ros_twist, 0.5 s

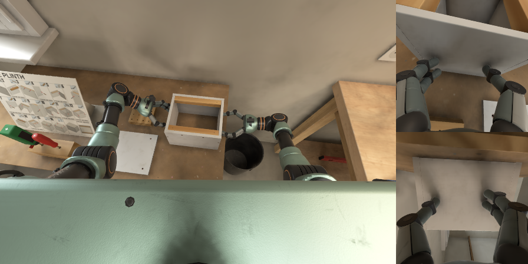R 484 -124 77, 11 97 -24, -99 9 -11, 81, tips 0 -51 146, 12 48 147, -12 46 146. L 515 151 82, -9 -77 -63, -99 5 9, 80, tips 0 48 146, 12 -50 147, -12 -48 147. Base. Camera 115 1 774, 42 0 -91, 1 -100 0

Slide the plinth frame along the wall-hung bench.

right_twist: {linear: {x: 0.000, y: 0.002, z: -0.009}, angular: {x: 0.00, y: 0.00, z: 0.00}}
right_gripper: {position: 0.082}
right_thumb: {thumb_x: 0.000, thumb_y: 0.005, thumb_z: -0.001}
right_index: {index_x: 0.000, index_y: 0.000, index_z: 0.000}
right_middle: {middle_x: 0.000, middle_y: 0.004, middle_z: 0.000}
left_twist: {linear: {x: 0.000, y: 0.001, z: -0.011}, angular: {x: 0.00, y: 0.00, z: 0.00}}
left_gripper: {position: 0.058}
left_thumb: {thumb_x: 0.000, thumb_y: -0.021, thumb_z: -0.001}
left_index: {index_x: 0.000, index_y: 0.017, index_z: -0.001}
left_middle: {middle_x: 0.000, middle_y: 0.009, middle_z: 0.000}
cmd_vel: {linear: {x: 0.000, y: 0.000}, angular: {z: 0.000}}
